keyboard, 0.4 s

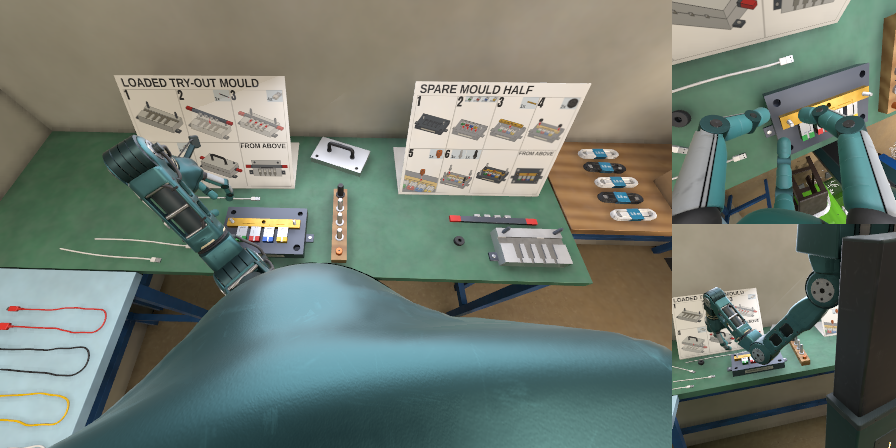R -300 556 357, 31 95 9, 68 -16 -72, 40, tips 0 -28 152, 25 14 152, -25 14 152. Base. Camera 660, 0 89 46, 100 0 0

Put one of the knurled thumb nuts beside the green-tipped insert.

> a86 f5 w22 k6 q10 j10
